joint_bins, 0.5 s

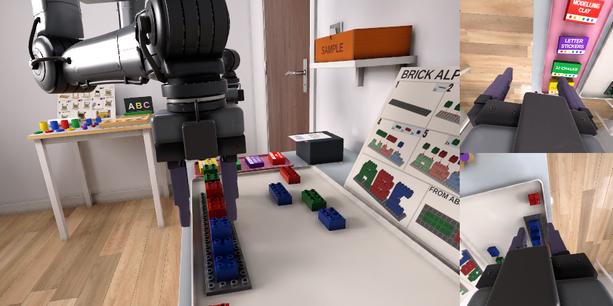R joints -7 0 37 103 30 -99 18, 285 -506 901, 0 0 -100, -99 -11 0, 44. L joints -15 6 -21 110 3 -94 19, 320 140 881, 0 0 -100, 0 -100 0, 94. Torso joints 586. Base. Camera 323 -821 1062, -2 96 -28, 100 0 -7

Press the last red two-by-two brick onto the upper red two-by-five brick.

158 121 164 64 115 179 104 120 128 128 128 128 128 128 128 255 128 128 128 128
